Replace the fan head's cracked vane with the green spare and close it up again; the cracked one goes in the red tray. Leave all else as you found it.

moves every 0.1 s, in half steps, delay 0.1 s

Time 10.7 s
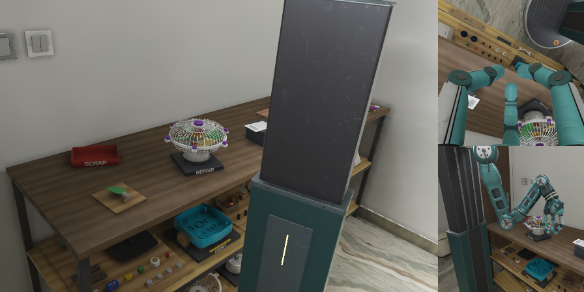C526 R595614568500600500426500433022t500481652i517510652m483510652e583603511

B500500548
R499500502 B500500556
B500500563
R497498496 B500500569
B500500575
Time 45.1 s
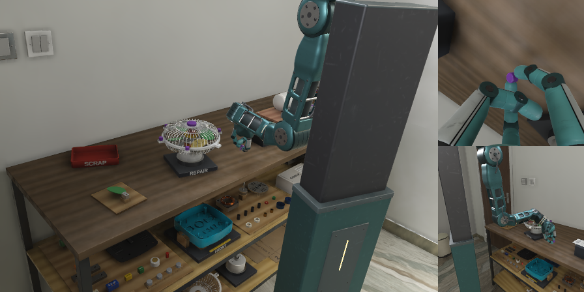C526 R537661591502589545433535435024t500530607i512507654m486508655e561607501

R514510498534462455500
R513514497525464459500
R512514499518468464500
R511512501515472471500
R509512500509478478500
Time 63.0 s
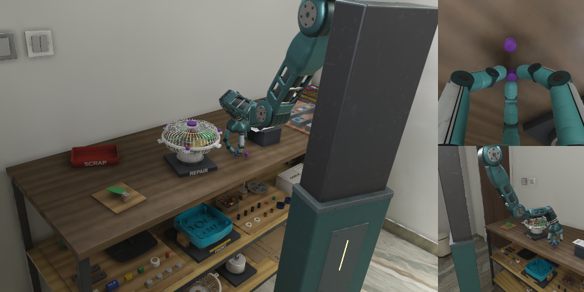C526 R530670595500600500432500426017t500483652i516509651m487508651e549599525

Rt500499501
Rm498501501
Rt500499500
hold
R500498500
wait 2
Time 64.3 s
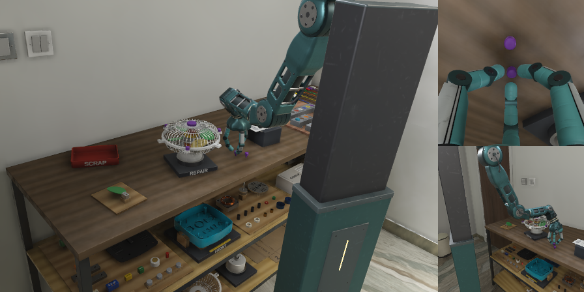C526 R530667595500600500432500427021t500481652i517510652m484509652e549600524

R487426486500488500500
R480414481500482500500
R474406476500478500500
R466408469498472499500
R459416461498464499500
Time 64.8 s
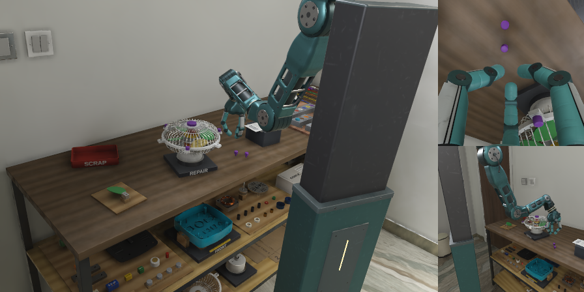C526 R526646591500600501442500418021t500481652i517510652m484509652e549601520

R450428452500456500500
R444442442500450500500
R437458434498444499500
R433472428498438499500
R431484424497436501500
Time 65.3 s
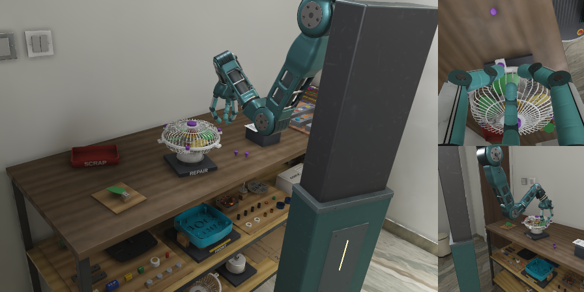C526 R512628577500600501480501402021t500481652i517510652m484509652e547602515

R432492423499434502500
R433496419499434502500
R435500420499434502500
R435506420499434502500
R439514422497438501500
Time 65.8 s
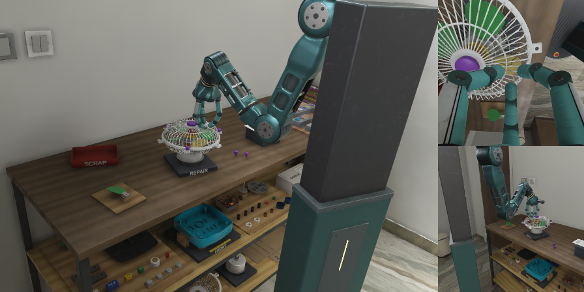C526 R495626555500600501541500409021t500481652i517510652m484509652e547604507

R449524433497446501500
R463532450499458502500
R478530469499474502500
R489522486499488502500
R496514494
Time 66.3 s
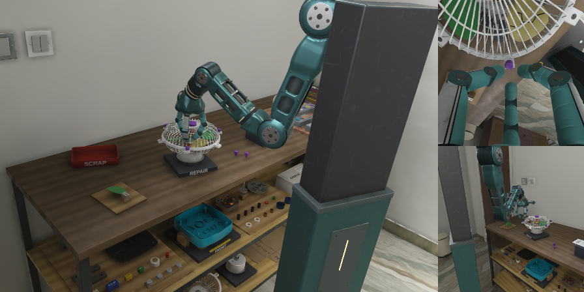C526 R483632539500600500576500435021t500481652i517510652m484509652e549605502

R499508497500498500500
hold
hold
hold
R501510503
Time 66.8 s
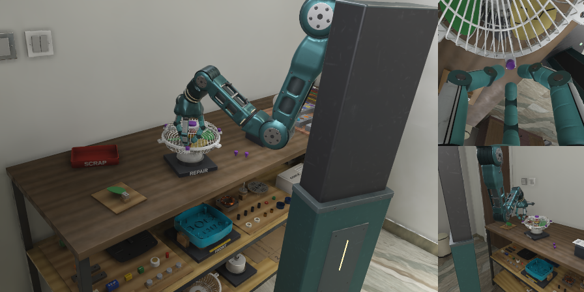C526 R482634538500600500577500437021t500481652i517510652m484509652e549605501

R500522504
R500526504
R499522502
R500516500
R500512500
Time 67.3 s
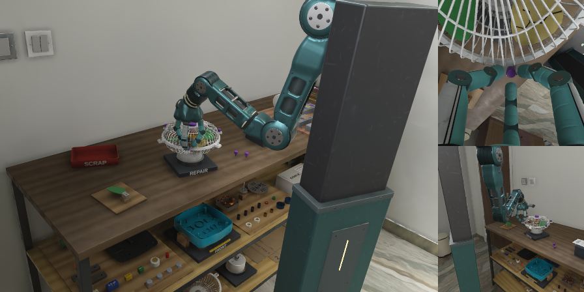C526 R482639539500600500577500436021t500481652i517510652m484509652e551606501

R500506500
R500504500
hold
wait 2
Rt500504500i496498500m504498500
R502500501
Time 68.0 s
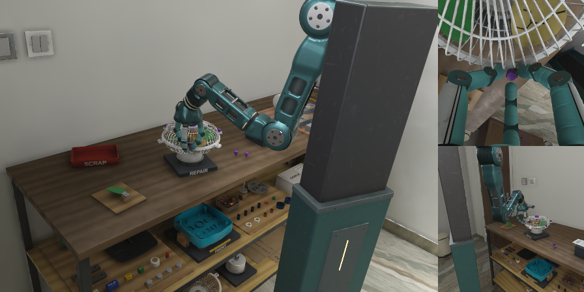C526 R482641539500600500577500436021t500481652i517510652m484509652e551606500

Rt500504500i496497500m504498500
R501502503t500504500i495497500m504498500
R500502500t500500501m504498500
R500502500t500499500i499500500m502499500
Rt500507496i490494494m510494494
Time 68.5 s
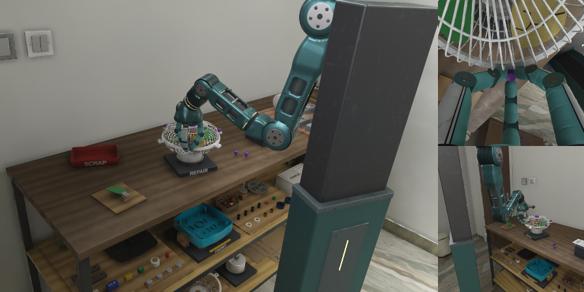C526 R482641539500600500577500436012t500485653i512507653m488507653e552606500

Rt500516491i480489486m519489487
Rt500522488i474485480m525485481
Rt500520489i475485481m524486482
hold
R500496500
R500492500
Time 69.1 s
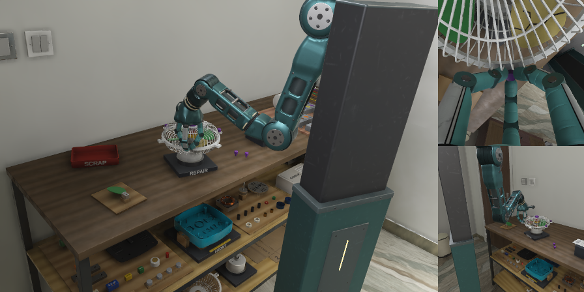C526 R482641539500600500577500436008t500487651i511506652m490506652e552606500

R498488499
R498482499
R500480500
R500482500
R500488500
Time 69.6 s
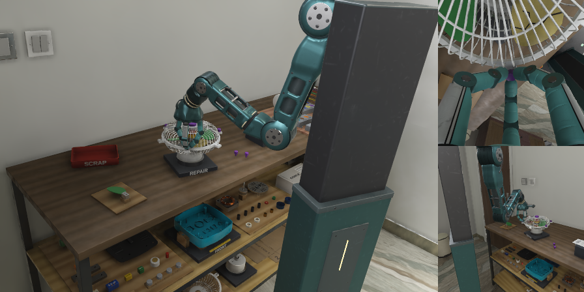C526 R482638539500600500577500436008t500487651i510506652m490506652e551606501

hold
hold
hold
hold
hold
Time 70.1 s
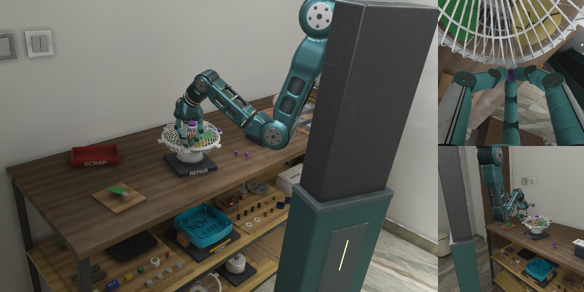C526 R482637539500600500577500436008t500487651i510506652m490506652e550606501

hold
R500498500i476485482m523486482
R500494500
R500488500
R502480501500502500500
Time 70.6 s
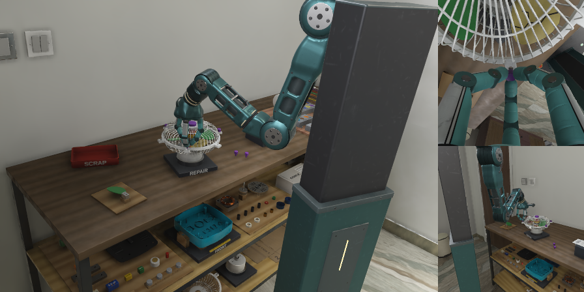C526 R482637539500600500577500436008t500487651i510506652m490506651e550606501

R508466506500504500500i476485483m523486483
R515456514500506500500i476485483m523486483
R533456528498514499500i476485483m523486483
R548462542498520499500i476485482m523486483
R564474555500526500500i476485482m523486483
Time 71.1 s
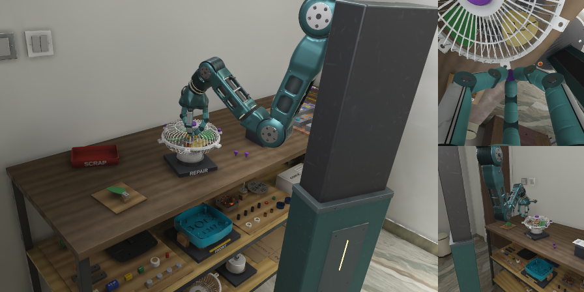C526 R487627544500600500572500431008t500487651i510506652m490506651e548605503

R576488563500532500500i476484482m523486483
R582500564501534498500i476484482m523485483
R580508563501532498500i477484482m523485483
R577520560501530498500i477484482m523485483
R575534556501530498500i477484482m523485482
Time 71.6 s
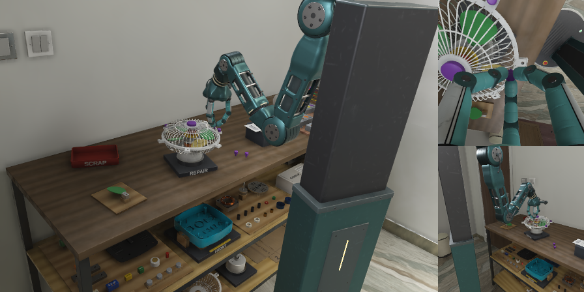C526 R507626561500600500550500413008t500487651i510506652m490506651e553605506

R571548550501528498500i477484482m523485482
R569560546500526500500i477484482m523485482
R562568541502524501500i477484482m523485482
R558574536503524499500i477484482m523485482
R551582533501520498500i477484482m522485482
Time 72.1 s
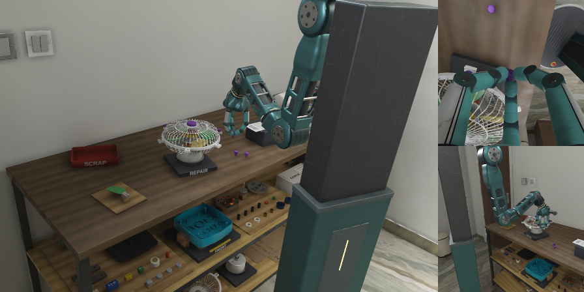C526 R525641573499600499527500404008t500487651i510506652m490506651e560606504

R545586527501516498500i477484482m522485482
R536582523503514499500i477484482m522485482
R529574517502512501500i477484482m522485483
R520560510500508500500i477484482m522485483
R512544506i477484482m522485483
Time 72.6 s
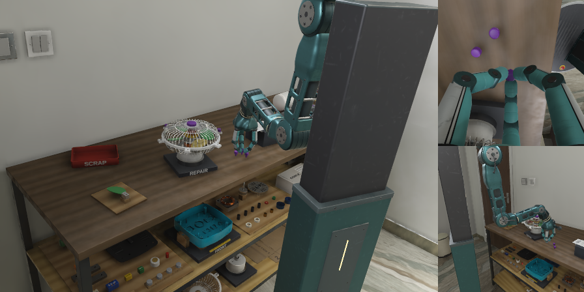C526 R535662580499600499513499401008t500487651i510506652m490506651e562607502

R504528505503502499500i477484482m522485483
R501518503t500520488i477484482m522485483
R498514499i477484482m522485483
R501512498i477484482m522485483
R500510500i477483482m522485483
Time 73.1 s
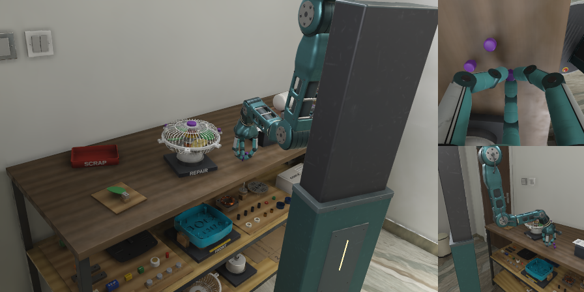C526 R536668581500600500512500401008t500487651i510506652m490506651e563607502

R500506500i477483482m522485483
R500504500i477483482m522485483
Ri477483482m522485483
Ri477483482m522485483
Ri477483482m522485483
Ri477483482m522485483
Ri477483482m522485483
Rt500515492i482487488m517488488
Rt500505498i494495497m506496497
Rt500499500i501500500m499500500
Rt500499500
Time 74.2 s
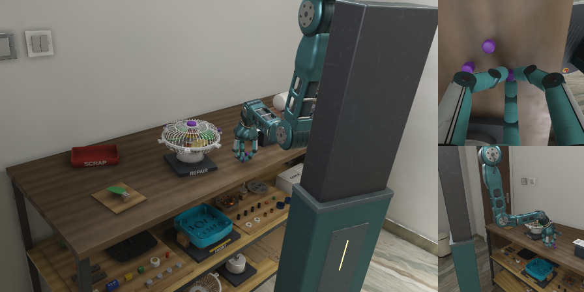C526 R536670581500600500512500401009t500486652i511506652m490506652e563607502

Rt500498499i501501499m499501499
Rt500498499i502501499m499501499
Rt500497500i502501500m498501500
Rt500498500i502501500m498501500
Rt500499501i503502501m497502501
Rm497502501
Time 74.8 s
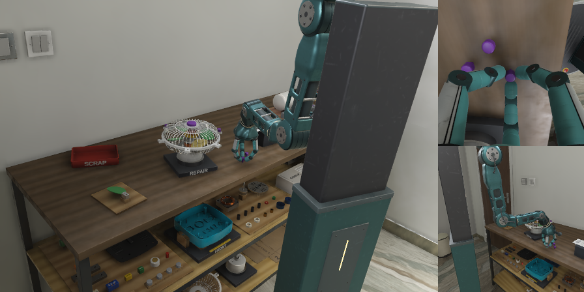C526 R536670581500600500512500401016t500482651i514508652m487508651e563607502

R500498500
Rt500499500
R500498500m499501500
hold
hold
hold
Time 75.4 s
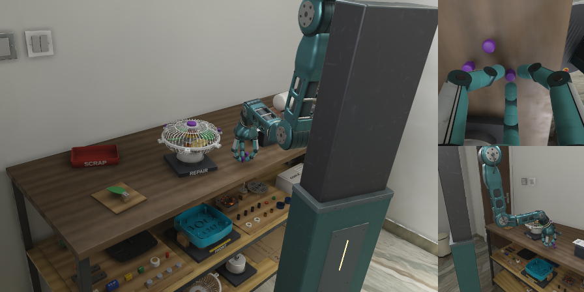C526 R536669581500600500512500401021t500481652i516509653m484509652e563607502

R500494500
R500488500
R500472500
R500454500
R500434500
R500416500
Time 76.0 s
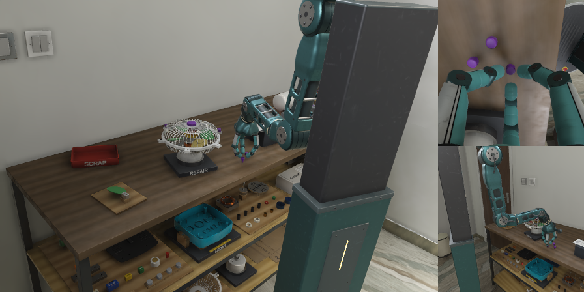C526 R536664581500600500512500401021t500481652i516509653m484510652e563607502

R500400500
R499392502
R499394502497502501500
R496402503495506504500
R492418507492520516500
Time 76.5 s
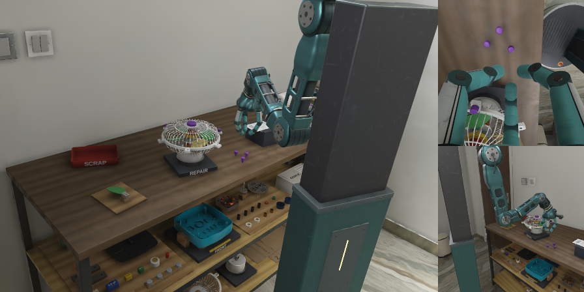C526 R536638581499600500511500401021t500481652i516509653m484510652e561606507

R487440512488536528500
R481464515484554541500
R476482517479568550500
R473492518475574553500
R470496519471576553500
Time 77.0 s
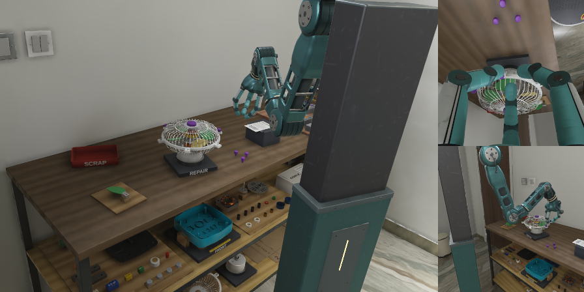C526 R531623583469595494475486404021t500481652i516509653m483510652e559604518

R468496519469576552500
R466496519470578550500
R464498518467578548500
R461500519465578547500
R461500520464580544500
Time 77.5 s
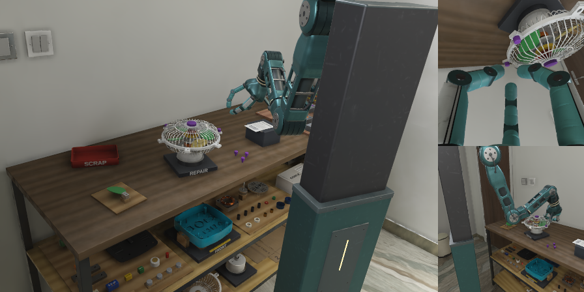C526 R521622588429570507437441449021t500481652i516509653m483510652e561603518

R458502521460580543500
R455502522459578542500
R451504522456578538500
R451506522453578535500
R451506522452578532500
